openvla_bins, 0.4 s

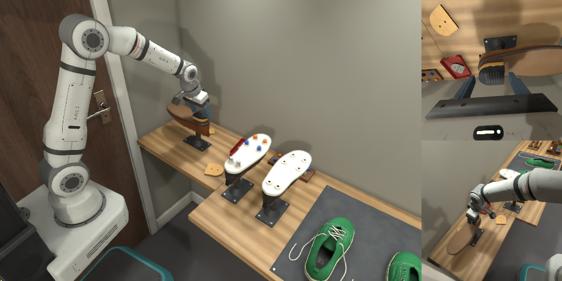R -41 -121 1132, 23 60 77, -76 -39 53, 76. Camera 778, -1 -80 -60

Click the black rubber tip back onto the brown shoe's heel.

126 115 115 128 128 128 176
